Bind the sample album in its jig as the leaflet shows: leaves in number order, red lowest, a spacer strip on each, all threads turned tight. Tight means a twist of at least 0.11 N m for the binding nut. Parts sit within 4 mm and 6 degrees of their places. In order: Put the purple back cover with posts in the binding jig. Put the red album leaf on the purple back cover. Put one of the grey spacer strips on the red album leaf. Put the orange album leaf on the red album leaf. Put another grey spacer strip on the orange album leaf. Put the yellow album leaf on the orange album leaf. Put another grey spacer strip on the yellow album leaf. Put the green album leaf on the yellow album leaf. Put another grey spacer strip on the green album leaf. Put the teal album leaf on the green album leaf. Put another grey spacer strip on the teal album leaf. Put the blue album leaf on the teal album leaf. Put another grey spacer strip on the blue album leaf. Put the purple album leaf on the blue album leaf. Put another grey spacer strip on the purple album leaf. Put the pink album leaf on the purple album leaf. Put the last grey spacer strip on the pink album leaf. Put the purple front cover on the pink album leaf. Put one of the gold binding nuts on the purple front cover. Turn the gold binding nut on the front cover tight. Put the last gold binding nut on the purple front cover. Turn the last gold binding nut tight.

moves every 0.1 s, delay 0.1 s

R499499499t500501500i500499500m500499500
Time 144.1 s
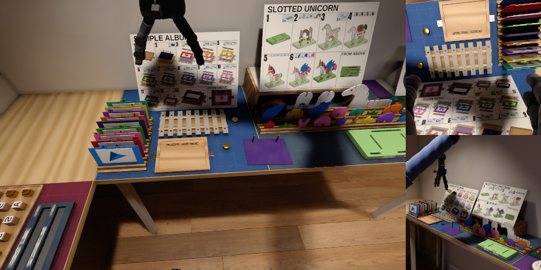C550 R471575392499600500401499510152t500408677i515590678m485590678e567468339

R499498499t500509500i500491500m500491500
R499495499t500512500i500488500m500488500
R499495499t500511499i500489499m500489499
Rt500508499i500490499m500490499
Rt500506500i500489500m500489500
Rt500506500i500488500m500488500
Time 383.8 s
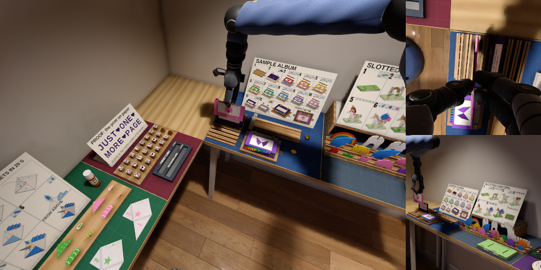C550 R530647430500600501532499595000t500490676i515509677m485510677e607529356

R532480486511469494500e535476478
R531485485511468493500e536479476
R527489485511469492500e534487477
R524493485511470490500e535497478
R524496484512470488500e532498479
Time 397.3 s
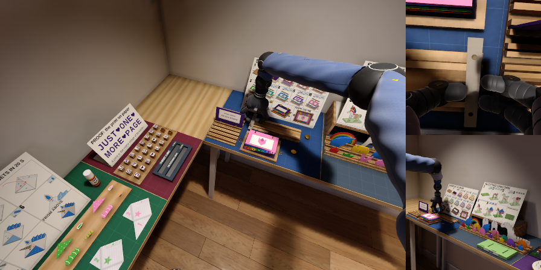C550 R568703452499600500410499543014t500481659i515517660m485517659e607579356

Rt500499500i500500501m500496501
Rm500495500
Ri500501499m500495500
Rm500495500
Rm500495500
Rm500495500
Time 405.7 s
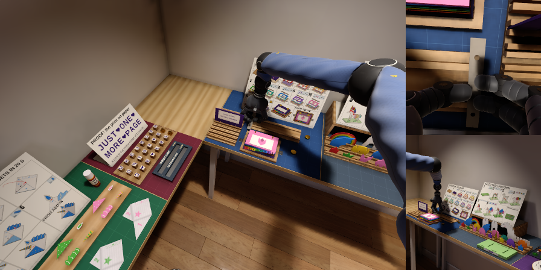C550 R568703452499600500410499543001t500487657i515510659m485509658e606577357

hold
R499498499500500500500t500501500m500499501
Ri500499501
Rm500499500
Rt500501500i500499500m500499500
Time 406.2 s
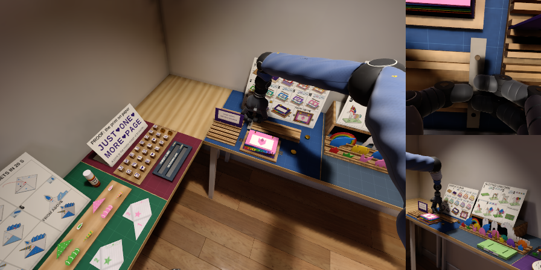C550 R567703452499600500410499543000t500488657i515509659m485507659e606577357

Ri500499500
Rt500501500i500499500m500499500
Rt500501500i500499500
R499499499500500499500t500501500i500499500m500499500
R500494499500499499500t500501500
R502485498500497499500t500501500i500499500
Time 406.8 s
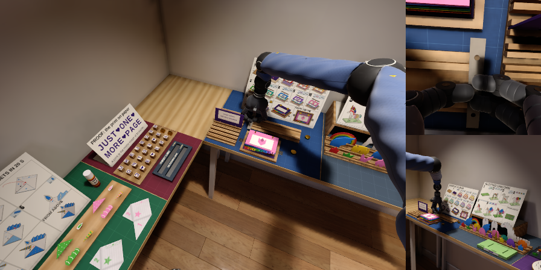C550 R567702451500600500409500542000t500490657i515507659m485506659e605576357

R508475496500491500500m500499500
R513468492500483500500t500501500
R517465486500475500500i500499500
R518465480499469501500m500499500
R514470475499467501500e526472487
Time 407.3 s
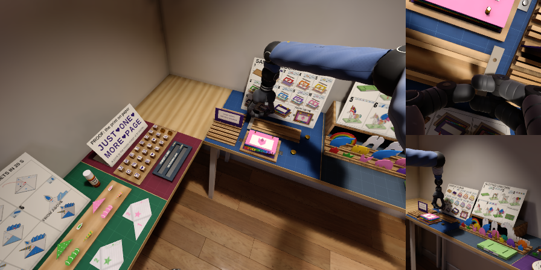C550 R575686446500600500400500506000t500490657i515506659m485505659e618564352

R507477471500467500500t500501500
R501485466501466500500i500499500m500499500
R497493461501465500500
R494501460500465500500
R493509460499464499500e512495491
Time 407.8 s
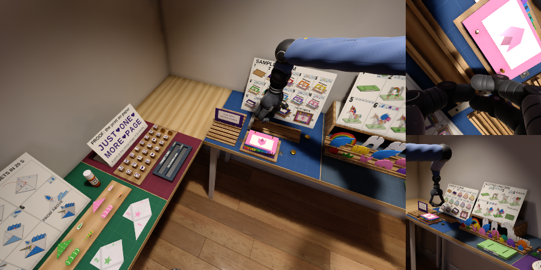C550 R575681427500600503418501443000t500491658i515506659m485505659e633553343

R492515465499466499500i500499500e509496494
R493519470499470500500
R496517479498477500500
R498513486498485500500t500502500
R498506493499492500500
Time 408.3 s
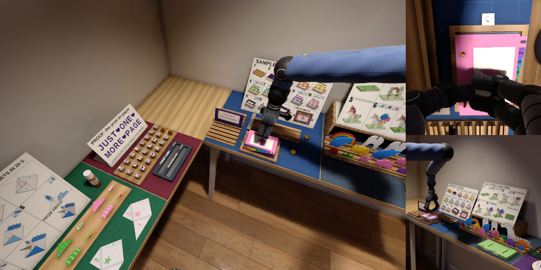C550 R573690414500600501455501411000t500491658i515505659m485505659e636553341

hold
Rt500500499m500500501
Rm500500501
Rm500500499
Rt500501500m500499499
R499497499t500497502i500505503m500504502
R499495499t500483510i500519509m500519509
R500491501500502500500t500469513i500531513m500531513
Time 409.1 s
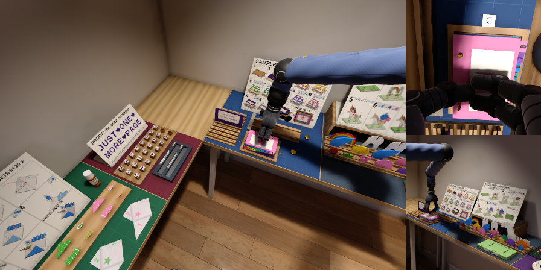C550 R573690413500600500457500410000t500489659i515508661m485508661e636553341

R500487504500505500500t500472509i500531509m500531509
R500486510499510500500i500521504m500521504
R501488516499515499500t500493501i500510501m500510501
R502491520499518499500t500496501
R503493522499520500500t500499499e488503509
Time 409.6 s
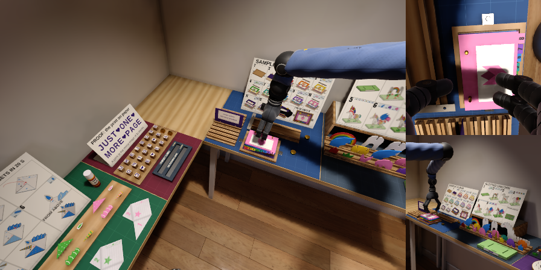C550 R574684419500600499442499419062t500457672i515542672m485542672e634552343

R504495522499522500500t500499499
R504496523500523499500t500499500
R504498522501523499500
R502499521501522499500
R502502519500521500500
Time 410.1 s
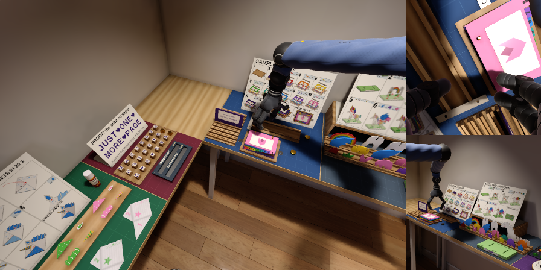C550 R576683432499600498413498451065t500456671i515543673m485543673e628556347

R501503519501521500500
R500505518501522499500
R498506517501522499500
R497507515501522499500
R495507514501522499500
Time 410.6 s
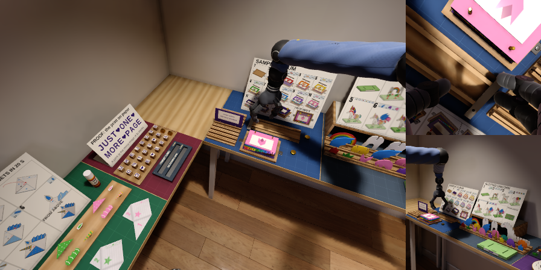C550 R577686442499600498400499490065t500455671i515543673m485543673e621563351

R494508511501521499500e484513507
R493507510502520499500e485511508
R490506508501519499500
R489507506501519499500
R489507504501516499500
